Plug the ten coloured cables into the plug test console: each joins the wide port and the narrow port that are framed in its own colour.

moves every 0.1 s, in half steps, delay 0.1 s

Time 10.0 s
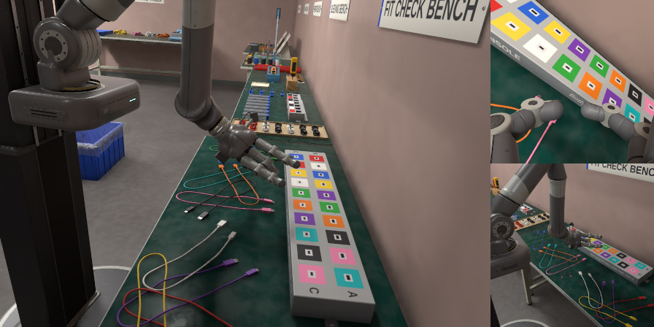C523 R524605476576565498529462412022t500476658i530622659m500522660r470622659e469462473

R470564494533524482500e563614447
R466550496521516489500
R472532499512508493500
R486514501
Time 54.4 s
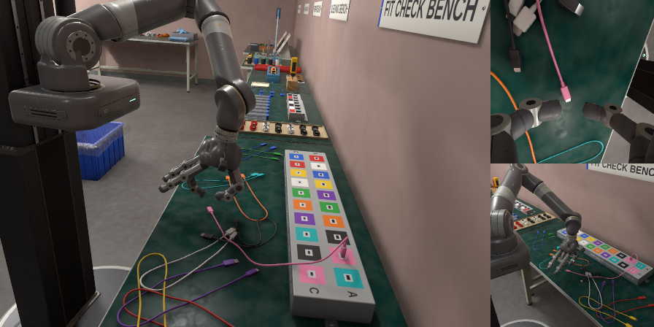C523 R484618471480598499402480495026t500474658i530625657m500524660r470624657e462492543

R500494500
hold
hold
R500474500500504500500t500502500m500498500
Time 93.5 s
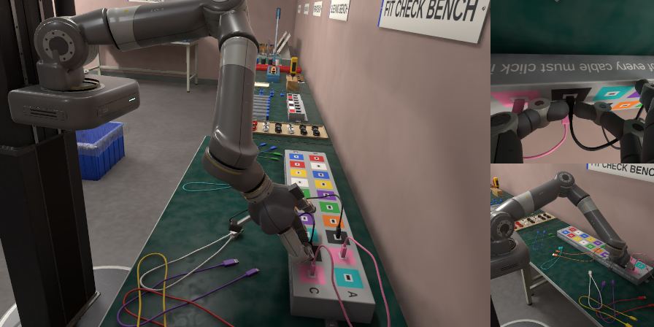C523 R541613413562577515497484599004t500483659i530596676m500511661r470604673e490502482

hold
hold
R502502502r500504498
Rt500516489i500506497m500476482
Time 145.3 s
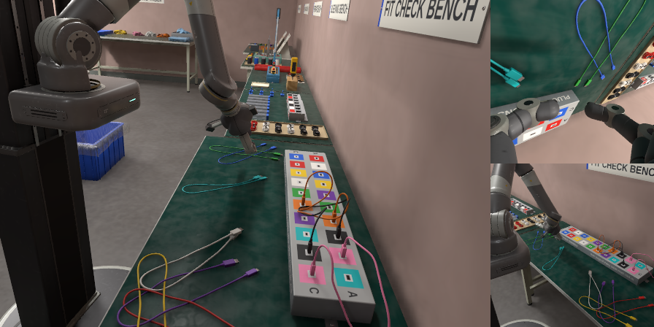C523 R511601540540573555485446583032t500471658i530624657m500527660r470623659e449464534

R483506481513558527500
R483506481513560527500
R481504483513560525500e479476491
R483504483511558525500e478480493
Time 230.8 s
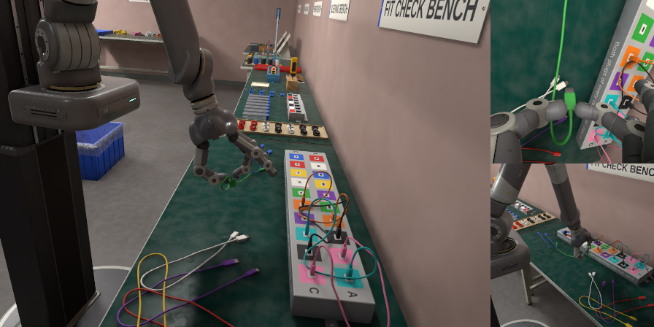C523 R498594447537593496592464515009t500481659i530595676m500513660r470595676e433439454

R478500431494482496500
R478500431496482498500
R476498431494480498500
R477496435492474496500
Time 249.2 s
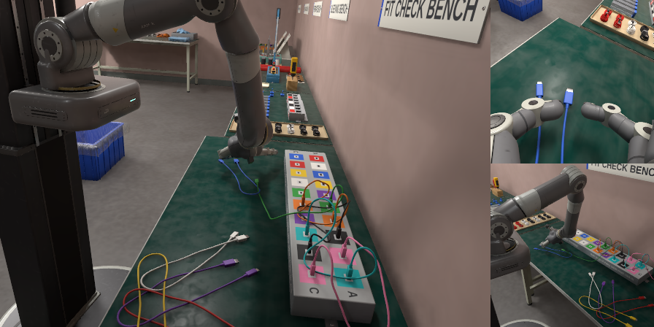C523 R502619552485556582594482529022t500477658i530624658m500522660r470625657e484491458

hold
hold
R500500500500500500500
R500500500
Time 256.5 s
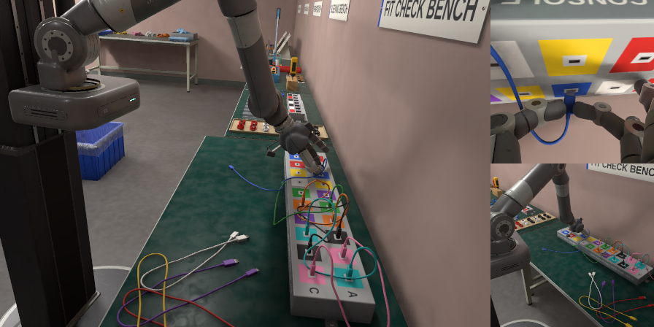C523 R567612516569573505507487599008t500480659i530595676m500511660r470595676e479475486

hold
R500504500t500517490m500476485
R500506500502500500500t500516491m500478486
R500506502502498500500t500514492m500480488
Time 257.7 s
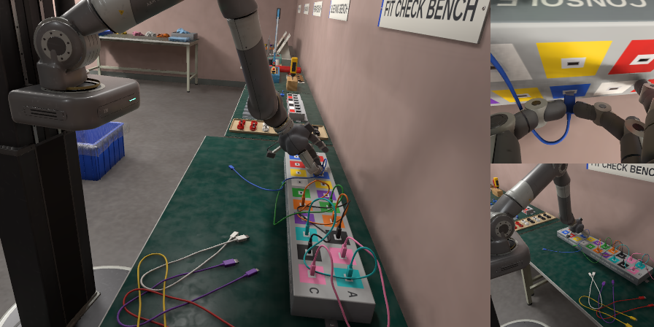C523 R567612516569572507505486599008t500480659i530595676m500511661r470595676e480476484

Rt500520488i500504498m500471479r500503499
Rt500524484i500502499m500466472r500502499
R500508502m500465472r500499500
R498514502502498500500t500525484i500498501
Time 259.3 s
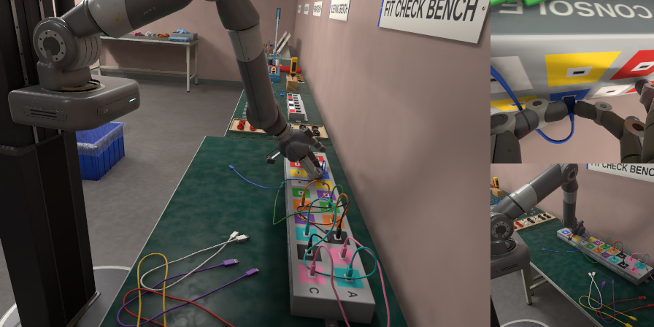C523 R567614516570569518496478597008t500481657i530595676m500513663r470595676e482481470

hold
R500504502t500521488i500502499m500466472r500503499
R500502502t500511494i500514493m500481485r500514493
R500502500t500499499i500521488m500501494r500521488
R498498498t500494501i500517490m500509497r500516490
R484480493i500516489m500510497r500516489
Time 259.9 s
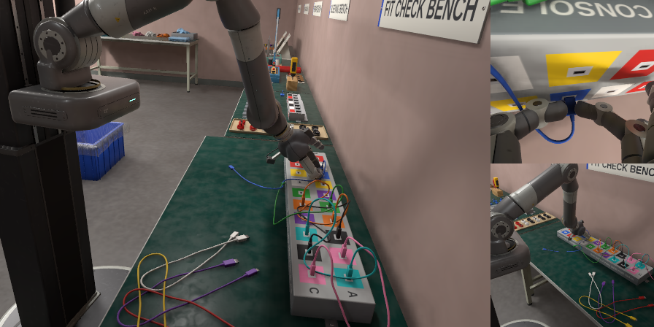C523 R567614516570569519496477597009t500482657i530610668m500514661r470610668e482481469

R465460484t500493502i500512490m500509500r500512490
R445446479504502502500t500495501m500504500
R433440479510502507500t500498500m500500501e450436455
R423444488525504515500t500501500r500505496e442446429
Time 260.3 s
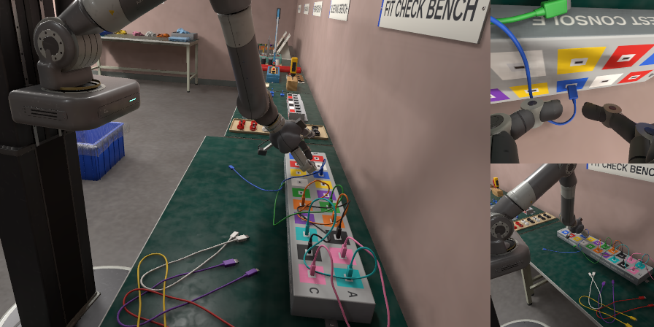C523 R555603512569570521498474596025t500475658i530624657m500523660r470620661e473469463

R420454498537508524500r500505496e442460417
R422472510544510532500m500499500e451482410
R427488520546512538500r500503497
R431502526546512542500
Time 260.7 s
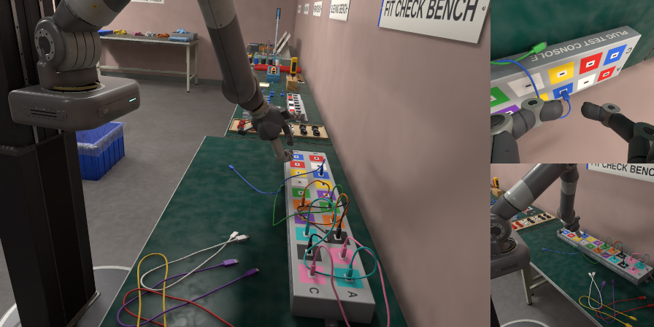C523 R540596514557574535512450586022t500476658i530625657m500522660r470624658e464463450

R437508529544512544500
R440514531542512546500
R442520535541512548500
R444524535539512550500
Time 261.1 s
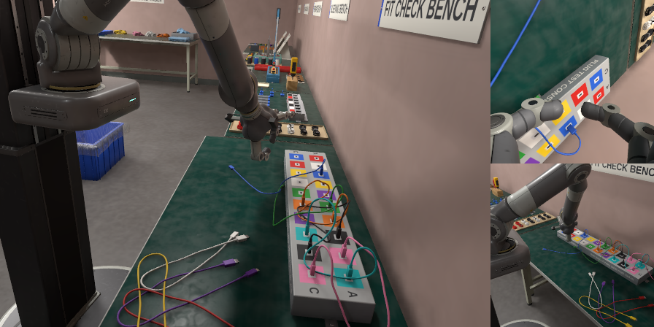C523 R525599521537575554540434564022t500476658i530625657m500522660r470625657e460471431

R446528535535512552500
R448532535531510554500
R450536535527510557500
R452538535523510557500
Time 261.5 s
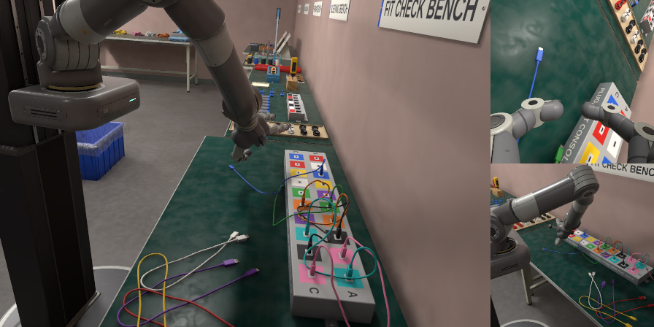C523 R512605529513570570570443543022t500476658i530625657m500522660r470625657e463485423

R454542534521508557500e539556516
R460546530517506553500e544556528
R467548524513504547500
R475546517508502534500
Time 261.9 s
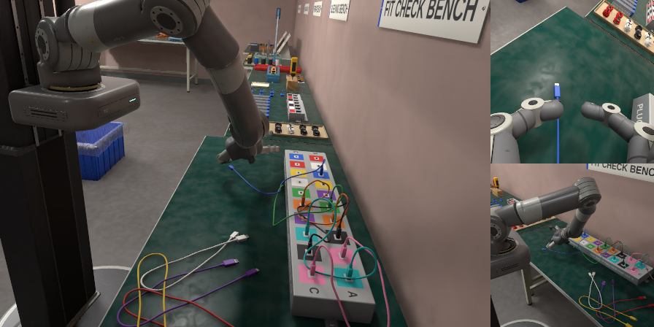C523 R502614536490560580591472532022t500476658i530625657m500522660r470625657e471498426

R483540511505500518500
R492524504502500508500
hold
hold
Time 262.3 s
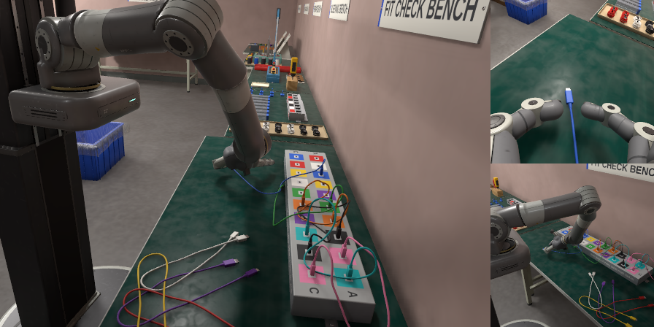C523 R499621538483555582594484530022t500476658i530625657m500522660r470625657e476507429

R500500500
R500500502
R499504512498502500500
R497510522496502500500
R495516526496502498500
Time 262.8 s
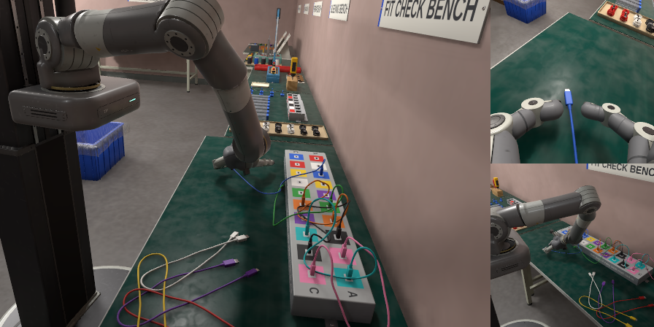C523 R499622540484556581594484530022t500476658i530625657m500522660r470625657e476507430

R495518522494504498500
R497518514
R498518506
R500516502
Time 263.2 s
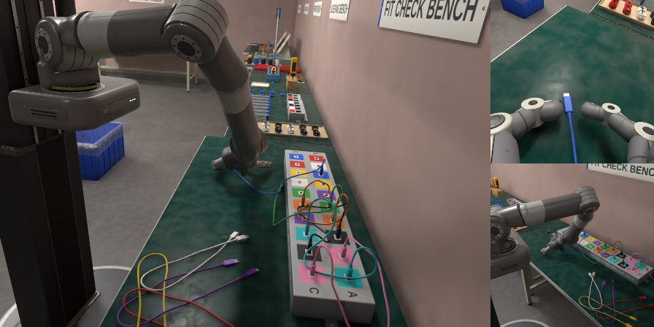C523 R498626544485558580595485528022t500476658i530625657m500522660r470625657e479509433

R500510500
R500506500
hold
Rt500505500m500495500
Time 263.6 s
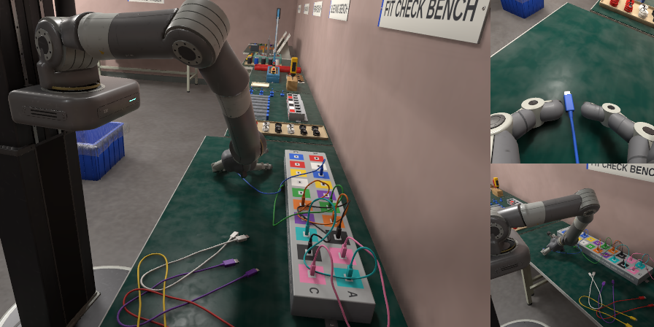C523 R498628544485558580595485529021t500477658i530625657m500522660r470625657e479511433

hold
R502502500m500495500
Rt500504500m500495500
Rt500504500m500495500
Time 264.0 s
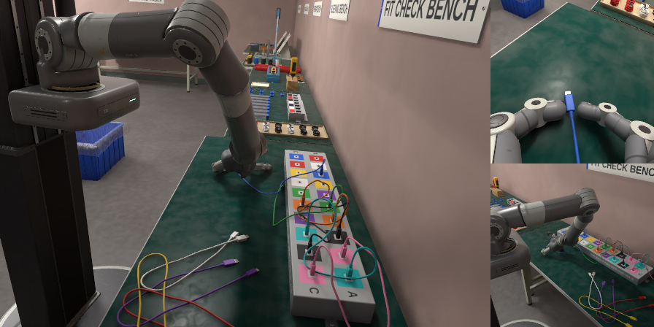C523 R498628544485558580595485529013t500480658i530625657m500517660r470625657e479511433

Rm500495500
Rt500504499m500494499
Rt500505499m500494499
Rt500500499m500499499
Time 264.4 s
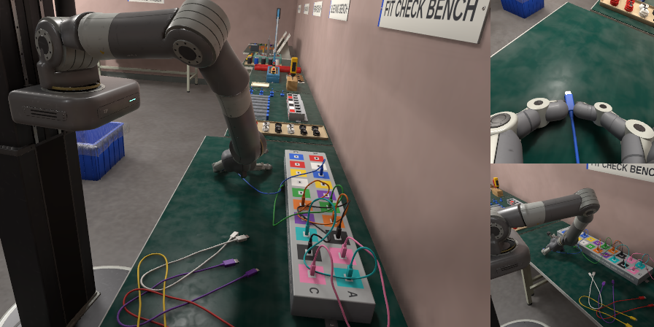C523 R498628544485558580595485528005t500483659i530625657m500511661r470625657e479511433

Rt500502498i500498502m500496498r500498502
Rt500504497i500494505m500494496r500493506
Rt500505497i500493506m500492496
Ri500492506r500492506
Rt500506497i500492506r500492506
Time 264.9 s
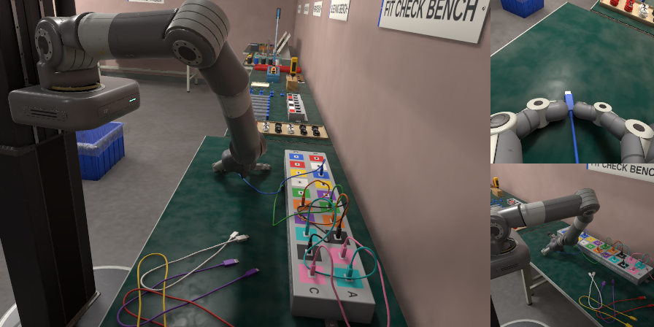C523 R498628544485558580595485528005t500482658i530619661m500511660r470620661e479511433

Ri500492506m500492496r500492506
Ri500492505r500492506
Ri500492505
R494496498t500508495i500492505m500487493r500492506
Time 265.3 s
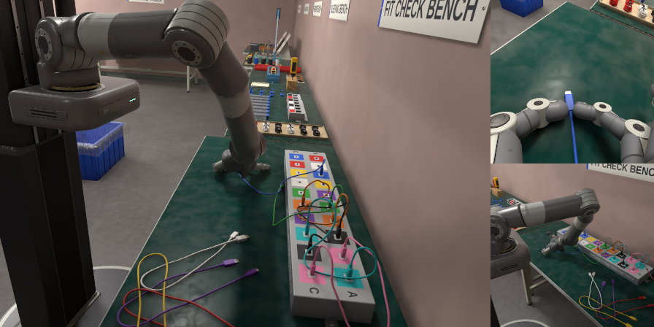C523 R498628544486559580595484528005t500483658i530610668m500511660r470617663e479511433

R484484497t500511494i500492505m500483490
R474474491498492502500t500511493i500492505r500492505
R465468482496482500500t500511494i500491504m500485491r500492505
R454468472496472500500t500510494m500487492r500492505
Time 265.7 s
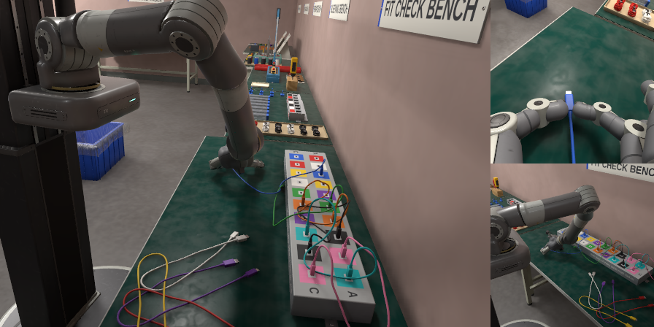C523 R494624542483559579593484533005t500482659i530601674m500511660r470609669e478508432

R444470463496464500500i500495502m500485491r500492505
R437474453496458500500t500512493m500483490r500493504
R435478445498454500500r500496502
R437482441500452502500
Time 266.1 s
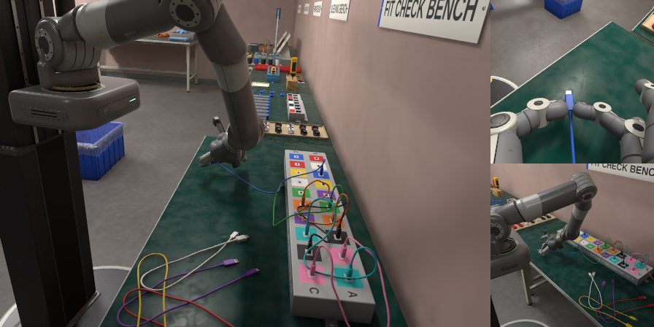C523 R481618533463562569581484557005t500482659i530595676m500511660r470600674e477495437

R439486437500454504500r500498500
R442490435500458504500
R446496431502462504500t500512492r500497501
R454498434502470504500
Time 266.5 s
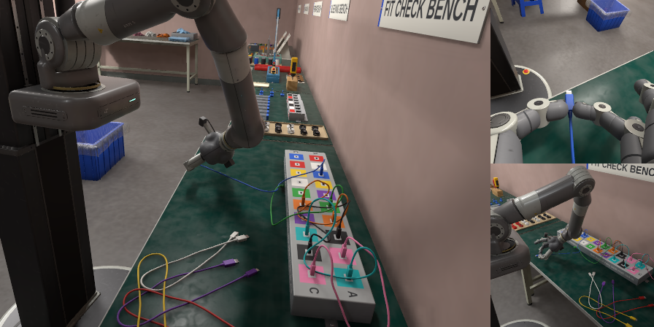C523 R467615519442561554558485580005t500482659i530594676m500511660r470597675e476489439

R465500442502480504500
R473502453500486504500
R482504463
R491502476
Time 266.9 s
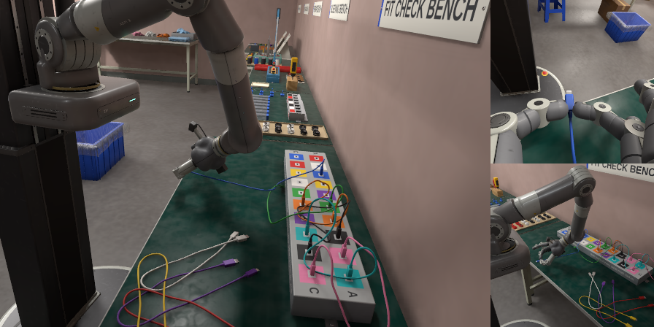C523 R459615506434559546547485587005t500482659i530594676m500511660r470595676e474488437

R495502490t500510494m500488493r500498501
Rt500507496i500499501m500492496
Ri500499500
hold
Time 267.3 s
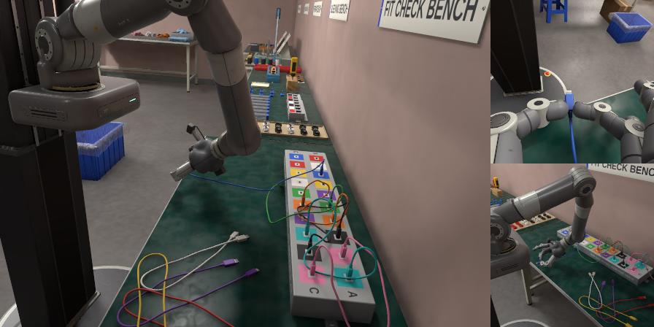C523 R459615505433559546547485587005t500483659i530594677m500511660r470594677e474488436

hold
R496500504
R487500511
R477498519
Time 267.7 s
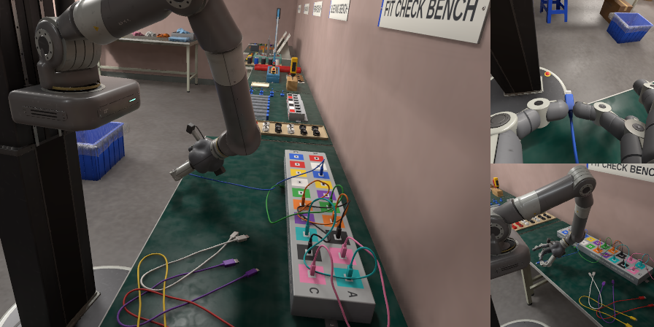C523 R458615505433559546547485587005t500483659i530593676m500511661r470594677e474488436

R469498526
R462500530
R458500536
R460500536
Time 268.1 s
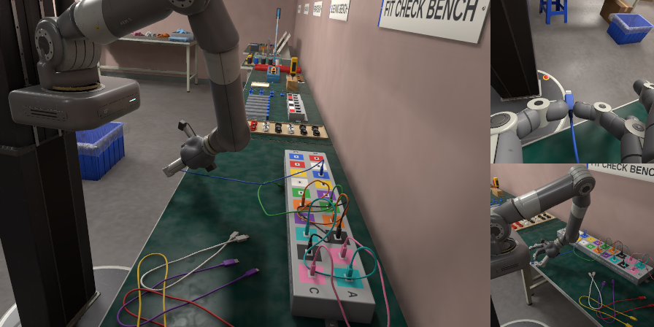C523 R451615511433559546547485587005t500483659i530593676m500511661r470594677e474488438

R464500530
R471500522
R481500515
R489500511
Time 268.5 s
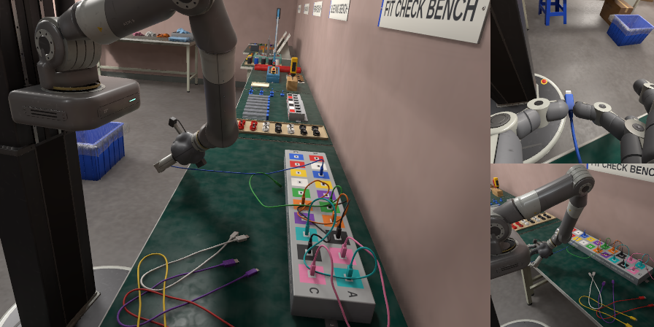C523 R443616518433559546547485587005t500483659i530593676m500511661r470594677e476488440

hold
hold
hold
hold
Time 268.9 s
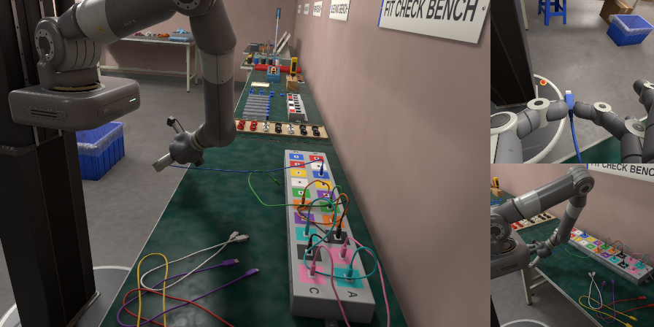C523 R442616518433559546547485587005t500483659i530593676m500511661r470594677e476488440

hold
hold
hold
hold
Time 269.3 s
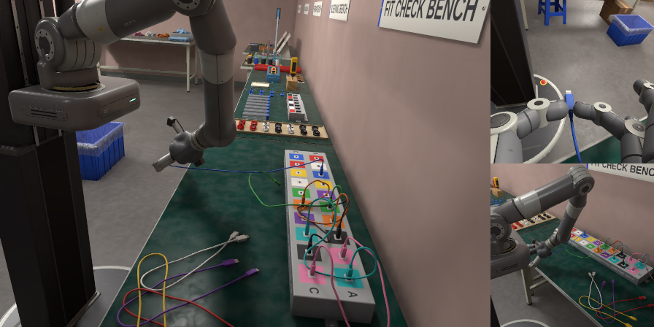C523 R442616518433559546547485587005t500483659i530593676m500511661r470594677e476488440

R506472502
R516444505500500498500
R541436514499500484500
R567438522496500470500t500508495i500501500m500490494r500501499e456406530
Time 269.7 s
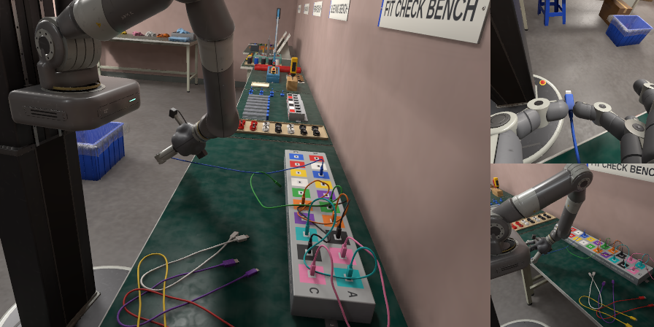C523 R447606520437563546546483587005t500483659i530593676m500511661r470594677e471478441

R588450529494500460500m500488494
R600466535492500456500m500490494
R606478534492500454500m500488494
R608486534490498454500t500510494m500487492
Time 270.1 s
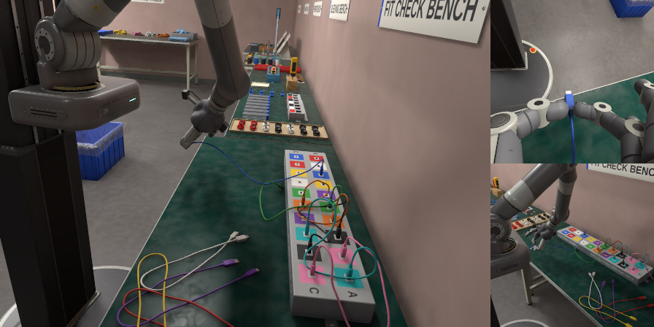C523 R469598527460582541539474589005t500483659i530594676m500511661r470595676e463461452

R608490536488498455500t500511493m500485491
R610492536488498455500t500512493m500483490
R610496536488496455500t500512492
R610498536486496455500
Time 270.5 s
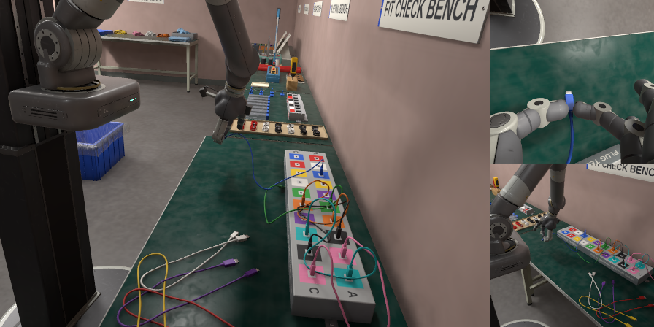C523 R491596534486593533529472592005t500483659i530594676m500511661r470595676e460455464

R610502536482496455500e495486592
R606502534482496455500e497496592
R594504531484496459500e497500590
R581504526484498465500e493504593
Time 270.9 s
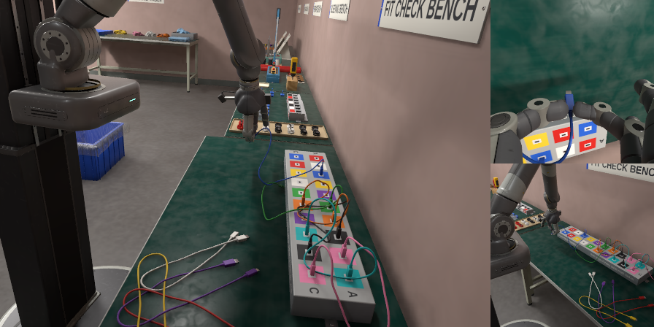C523 R515597541516596521517476596005t500483659i530594676m500511661r470595676e460452482

R573508524484498469500e489508599
R567510522484498469500e486512605
R565510519484498471500e482518609
R563510519483498473500e478524613
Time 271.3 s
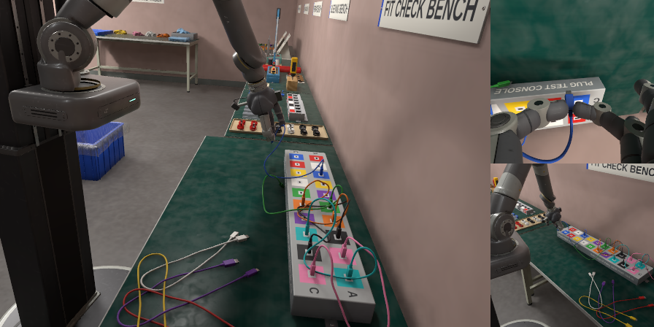C523 R532598547537592511510484598005t500483659i530594676m500511661r470595676e459455501

R561516517483498473500e476536617
R557520517483500473500e474546616
R555522517483500473500e476556609
R549530513485498477500e487560589
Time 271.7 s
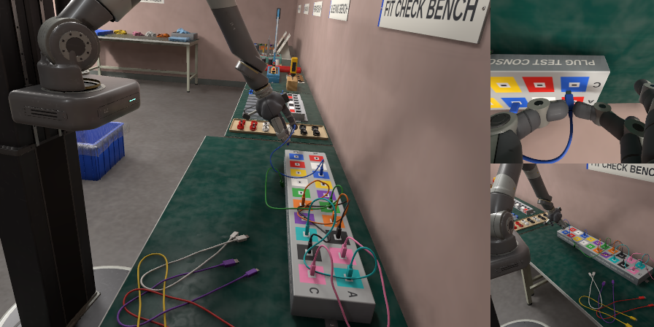C523 R545602551553585501507494600005t500483659i530594676m500511661r470595676e455462524

R537542510489498485500
R522536503
R508518498498500496500
R502504496
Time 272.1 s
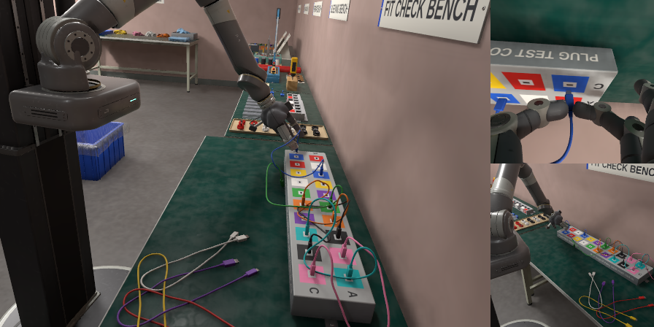C523 R552609553561579497506499600005t500483659i530594676m500511661r470595676e455473537

R500500498t500509494m500488493r500499501
Rt500506496i500499501m500492496
R502502498502500500500
R502502496508496500500
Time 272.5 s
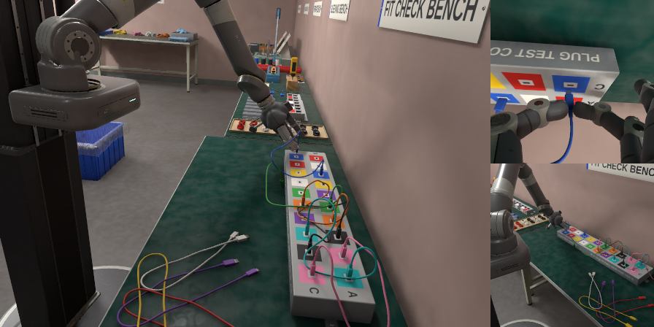C523 R552609553561579497506499600005t500483659i530594677m500511661r470594676e455473537

R500506494510494499500e526490463
R500506496512494499500t500507495i500501499m500491495
R500506498512494501500t500506496m500492496r500501500
R504502498512492501500t500507495m500491495
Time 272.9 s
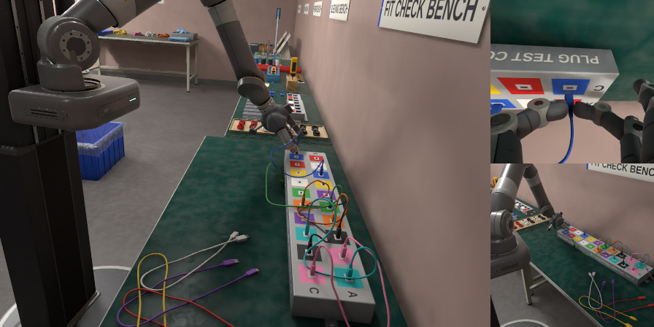C523 R552610552561579506502491600005t500483659i530594677m500511661r470594677e463471526

R502502500510494499500t500508495m500489494
R500502500t500509494m500487493
R500506500t500508495m500489494
R500506500t500506496i500499501m500492496r500499500
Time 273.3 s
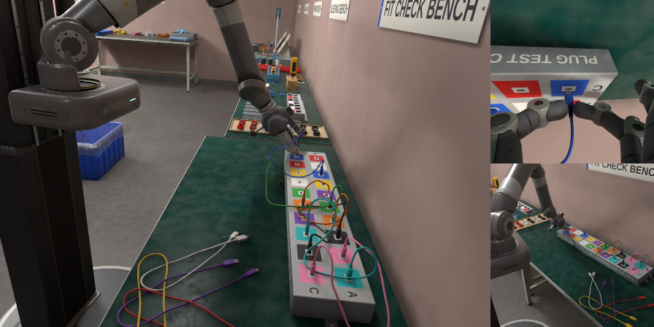C523 R552611553561578511499486599005t500483659i530595676m500511661r470595677e467471519

R500506498i500499500
R500506498
R500506500
Rt500507496i500501500m500490494
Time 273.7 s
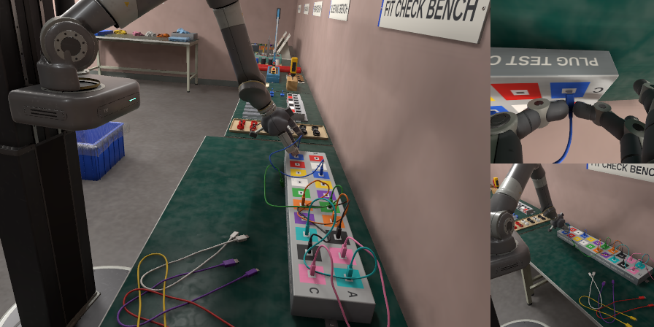C523 R552612553561578511499486599005t500483658i530593676m500511661r470594677e468472519

Rt500508496m500488493
Rt500509495m500486492
Rt500510494m500484490
R498506500500500498500t500516490i500503499m500475482r500504498
R498510500500500496500t500522485m500467473r500503498
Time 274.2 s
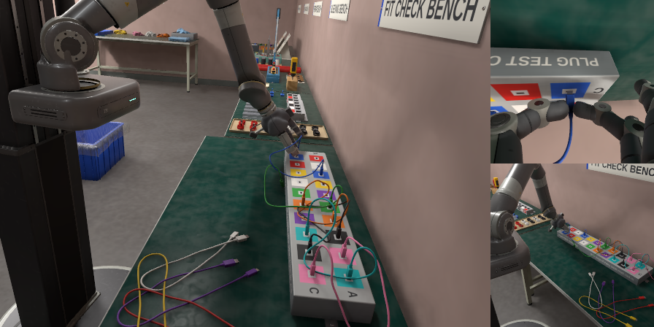C523 R552612553561578511499486599005t500483658i530595676m500511661r470594677e468472519

R496516500500500494500i500501499r500502499
R496522502500500494500t500523485i500499500m500466473r500499500
R498526504500498496500i500498501
R498526504m500465472e507520510
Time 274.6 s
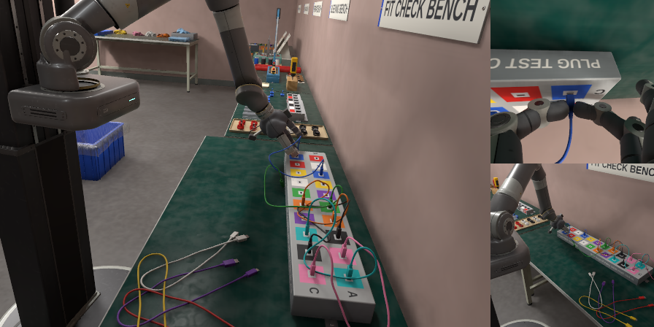C523 R552613552565575511499487599005t500483658i530596676m500511661r470596675e469474518

R498528504e505518512
R498530504e510520505
R498532504e512520503
Re510520503
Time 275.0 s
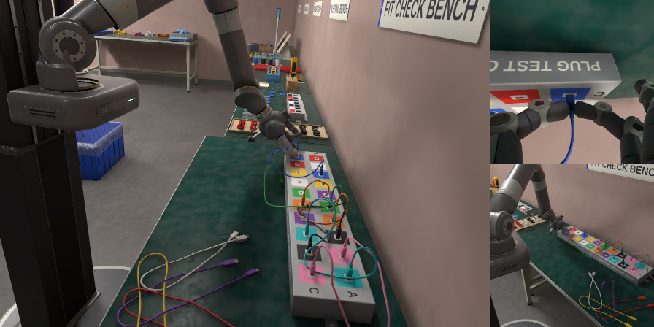C523 R552613552567574511498486599005t500484657i530595676m500512661r470595676e469475519

R498524504
R498514504
R498508504
hold
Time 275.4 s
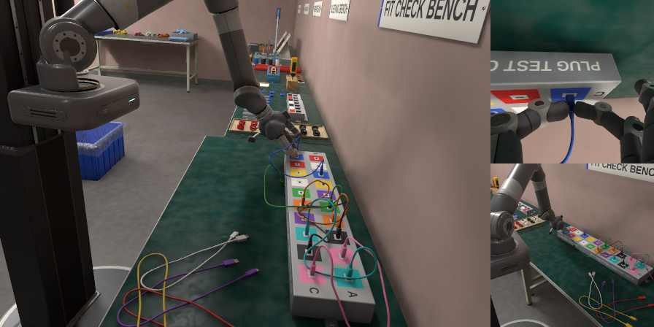C523 R552613553566574511498487599005t500484658i530595676m500512661r470595676e469474519

hold
R500506502t500516490m500473481
R500504500t500505498m500491496
R502502500t500499500m500501500
R498498498t500497500m500502500
R484478493t500496500m500504500
